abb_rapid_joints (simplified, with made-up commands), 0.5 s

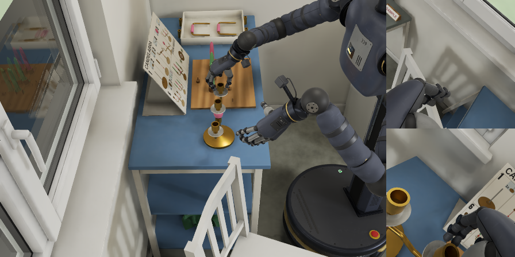R joints 39 36 -40 112 25 -92 50, 556 -196 186, -1 -1 -100, 99 -12 -1, 36, tips 15 21 124, 23 72 126, 7 72 125, -10 40 65, -21 39 59. L joints 44 47 -14 118 63 -89 102, 551 219 394, 25 -80 -55, -75 -52 42, 96, tips 15 12 123, 21 -106 124, 4 -106 125, -13 -107 122, -28 -104 102. Torso joints 769. Base. Camera 843 1122 1332, -9 -69 -72, -98 18 -6
T_ROB_R: MoveAbsJ [39.3,35.8,-40.3,111.6,25.4,-92.3,50.2], v10, fine, tool0;
T_ROB_R: g_MoveTo 36.1;
T_ROB_R: Set_thumb [15.0,21.4,124.4];
T_ROB_R: Set_index [23.4,72.5,125.8];
T_ROB_R: Set_middle [6.6,72.4,125.2];
T_ROB_R: Set_ring [-9.6,39.7,64.5];
T_ROB_R: Set_little [-21.3,38.7,58.6];
T_ROB_L: MoveAbsJ [43.6,47.5,-14.1,117.8,63.0,-89.5,102.3], v10, fine, tool0;
T_ROB_L: g_MoveTo 96.0;
T_ROB_L: Set_thumb [15.0,12.0,123.1];
T_ROB_L: Set_index [21.1,-105.6,124.2];
T_ROB_L: Set_middle [4.0,-106.2,125.3];
T_ROB_L: Set_ring [-12.6,-106.9,121.5];
T_ROB_L: Set_little [-28.1,-104.4,102.2];
Set_torso [769.1];
Set_base [0.0,0.0,0.0];

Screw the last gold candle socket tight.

T_ROB_R: MoveAbsJ [44.4,44.5,-40.3,98.0,71.8,-71.6,-19.2], v150, fine, tool0;
T_ROB_R: g_MoveTo 36.0;
T_ROB_R: Set_thumb [14.5,21.5,124.4];
T_ROB_R: Set_index [23.3,72.4,125.8];
T_ROB_R: Set_middle [6.5,72.4,125.1];
T_ROB_R: Set_ring [-9.6,39.7,66.5];
T_ROB_R: Set_little [-21.1,38.8,58.8];
